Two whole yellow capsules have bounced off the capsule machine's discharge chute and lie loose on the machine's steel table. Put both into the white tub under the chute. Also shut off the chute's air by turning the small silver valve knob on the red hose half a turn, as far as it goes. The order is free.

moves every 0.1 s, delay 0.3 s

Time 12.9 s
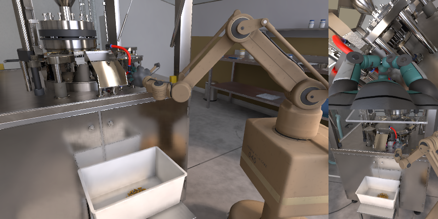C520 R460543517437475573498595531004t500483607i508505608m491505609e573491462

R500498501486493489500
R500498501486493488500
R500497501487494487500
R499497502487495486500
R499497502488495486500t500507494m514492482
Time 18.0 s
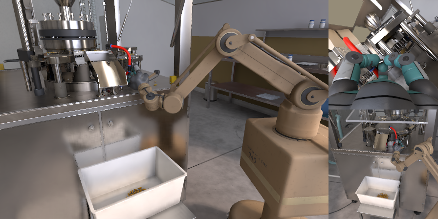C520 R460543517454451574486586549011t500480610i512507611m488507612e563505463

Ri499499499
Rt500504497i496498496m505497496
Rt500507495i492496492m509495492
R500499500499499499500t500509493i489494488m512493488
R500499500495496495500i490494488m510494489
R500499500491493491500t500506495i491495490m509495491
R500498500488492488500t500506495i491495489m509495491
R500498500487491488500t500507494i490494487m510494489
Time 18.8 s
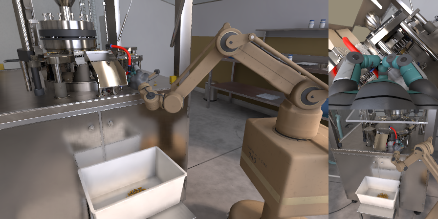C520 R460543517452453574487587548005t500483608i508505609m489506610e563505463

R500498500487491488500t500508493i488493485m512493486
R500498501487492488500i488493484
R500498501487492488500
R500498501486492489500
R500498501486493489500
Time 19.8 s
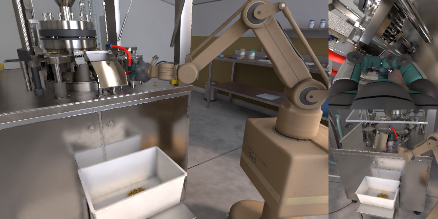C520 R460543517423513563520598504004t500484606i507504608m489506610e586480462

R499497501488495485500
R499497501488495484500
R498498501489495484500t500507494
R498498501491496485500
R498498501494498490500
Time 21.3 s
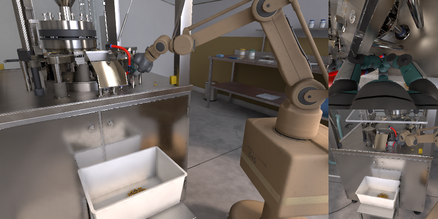C520 R461542517431560540558579480007t500484606i509505609m486508612e595474464

R499501501511505515500t500494502i511506500m492504497
R499502500511505514500t500496503i512507500m493504496
R500502499512506513500i508504499m497502498
R500501500512506513500t500500502i503502500m500500501
R500501500513506513500t500501501
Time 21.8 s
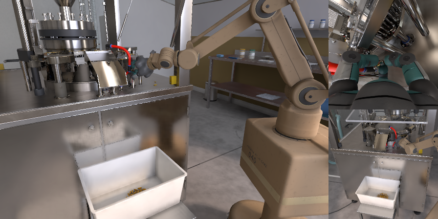C520 R461542517423532555534594492020t500478607i514508610m481511610e593475463

R500501500513507512500m501499501
R499500499513508511500
R499500500513508511500
R500500500513508511500
R500500500513508511500
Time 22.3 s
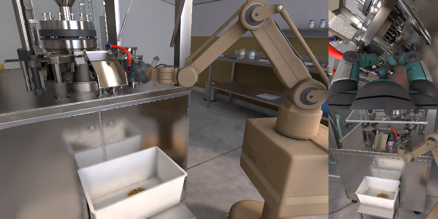C520 R461543517426501567512599512025t500478610i519511610m480511610e584482462

R500500500512508512500
R499501500511508511500
R499500500508505507500
hold
hold
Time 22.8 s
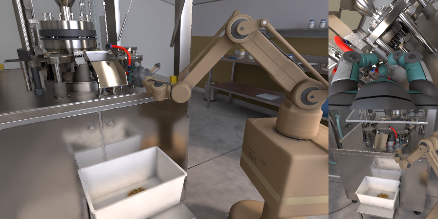C520 R461543517440470574495594534024t500478610i519511610m480511610e572493462

hold
hold
R501500500504504504500
R501499500508506508500
R500500499506504506500
hold
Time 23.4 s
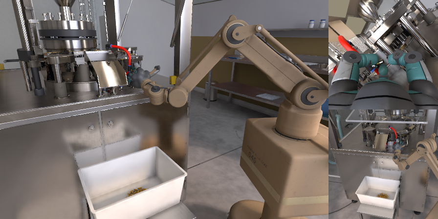C520 R460543517443464574492592539024t500478610i519511610m480511609e568498463

hold
hold
Rt500502500i499499500m501499501
Rt500505500i495497503m505497503
Rt500505500
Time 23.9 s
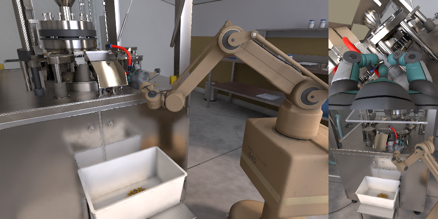C520 R461543517450454574488588546024t500478610i519511610m481511609e565503463

Rt500505500i494497501m506497501
Rt500505500i495497499m505497499
Rt500501500
R500500501i497498498m499500500
Rt500499499i497498498
Ri497498498
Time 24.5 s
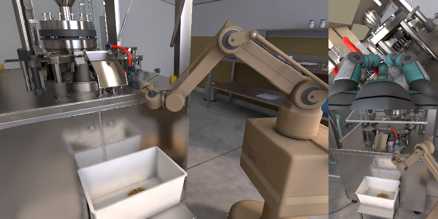C520 R461543517450454574488588546013t500483610i515509612m485508612e565503463

hold
Ri497498499
Ri497498499
Rt500502499i498499499m502499499
Rt500506495i494497493m507496493
Rt500509492i491494488m512493488
Rm510494490
R500500500499500499500t500508493i490494489m510494491
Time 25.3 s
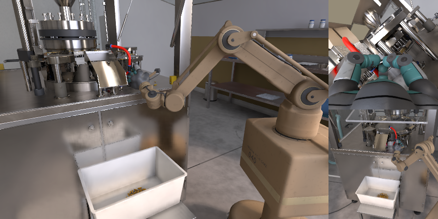C520 R461543517450454574488588546009t500483610i509505610m486508612e565503463

R500499500495497495500t500509492i490494487m511494489
R499499501491493491500i489493485m512493487
R500499501488491489500i490494487m511494489
R500499500487491489500i489493485m512493487
R500499500488492489500i489493486
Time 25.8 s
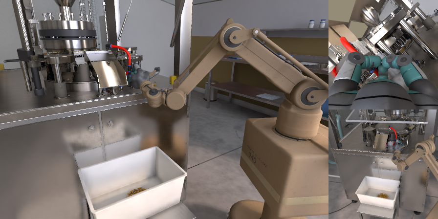C520 R461543517448458574490590543005t500484608i508504608m488507610e566501463

R500499500488493489500t500508494i490494488m511494489
R500499500487493489500t500508493i489493486m512493487
R499499500487492488500
R499499500487492488500i490494486m512493486
R499499500487493489500t500508494i490494486
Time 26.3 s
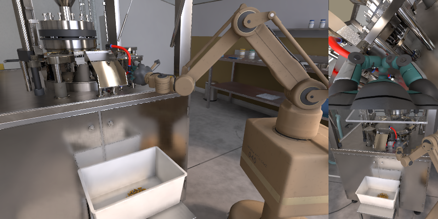C520 R461543517430490571506598520004t500485607i507504608m488507610e577487462

R499498500487494488500
R499498500488495487500
R499498500488495487500
R499498501488495486500
R499498501489495485500
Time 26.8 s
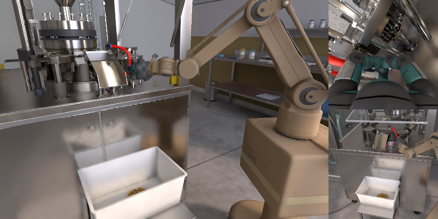C520 R461543517423522559526597498003t500486607i507504607m488507610e589478463

R499498500489496485500
R499498500490496485500
R498498500491496486500t500506495m513492485
R499498500494497490500
hold
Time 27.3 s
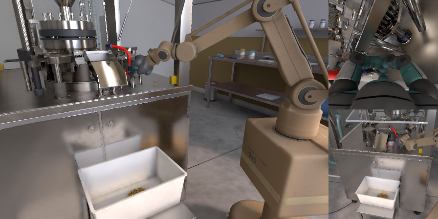C520 R461543517428552545551585483003t500486606i507504607m488507610e595475463

hold
Rt500506496m514492483
Rt500504497i492495490m511493488
Rt500502499i497498497m504497496
R498499500t500499500i500500501m501500500
Rm500500499
Rt500498500i500500499m500500499
Ri500500499m500500499
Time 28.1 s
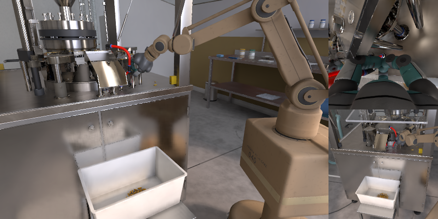C520 R461543517433563539560577480004t500486607i507504608m487508611e595475465

Rt500496500i501501500m497502497
Rt500491501i506503503m493504497
Rt500491502i511506500m493504496
Rt500495503i513508500m495503499
R501500500t500499502i508505499m499500500
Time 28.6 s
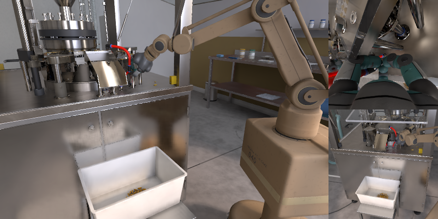C520 R461542517433563538560577480010t500483606i509505609m484509611e594475465

R502499500t500501501i504502500m501499501
R502499499
Ri499500500
R501499500
hold
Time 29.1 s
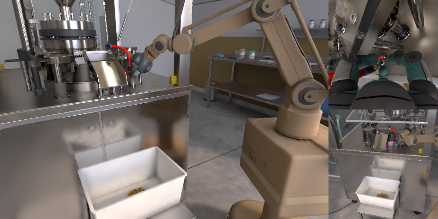C520 R461542517433563539561577479026t500477609i520512609m479512609e594475464

hold
R500500500503502506500
R500501499507504512500
R501501499509504514500
R501500499509504514500
R501500500509504513500
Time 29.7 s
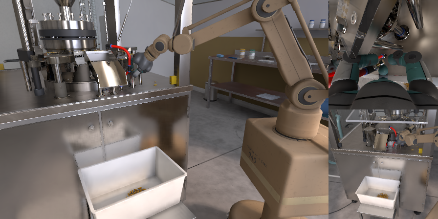C520 R461542517431560541558579480025t500477609i519511609m480511609e595474464

R500501499510504513500
R500501499510505513500
R500501499510505512500
R500500500511505511500
R500500500512506511500
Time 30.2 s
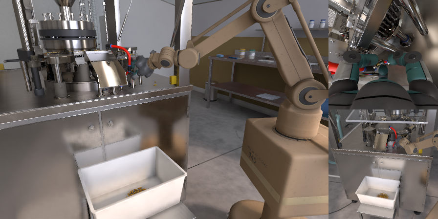C520 R461543517423534554535593491024t500478609i519511609m480511609e593475463

R499500500512506510500
R500500500511506510500
R500500500507504506500
hold
hold
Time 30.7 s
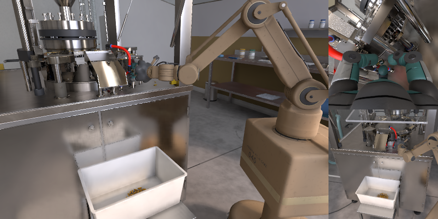C520 R461543517425506566515598509024t500478609i519511609m480511609e585481462

hold
Rt500501500i499499500m501499500
Rt500504500i495497503m505497503
hold
Rt500505500i495497502m506497502
Rt500505500i495497499m505497499
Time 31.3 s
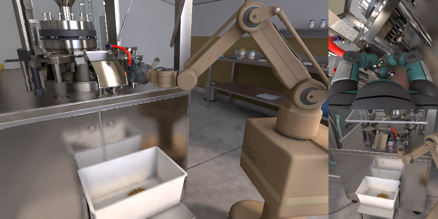C520 R461543517427498568510598514024t500478609i519511609m480511609e582483462

Rm504497499
Rt500500501i497498499
Rt500499500i497498499m500500501
Ri497498499m499500500
Ri497498498
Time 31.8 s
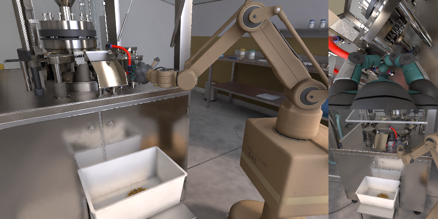C520 R461543517427498568510598514010t500484610i512507611m487508612e582483462

Ri496498498
Ri496498498
Rt500502499i498499498m503498498
R500499500t500506495i494496492m509495492
Rt500509493i490494488m512493488
hold
R501499500499500500500
R501499500495498496500t500507494i491495489m511493488
R500499501491495492500t500507495i492495490m511494489
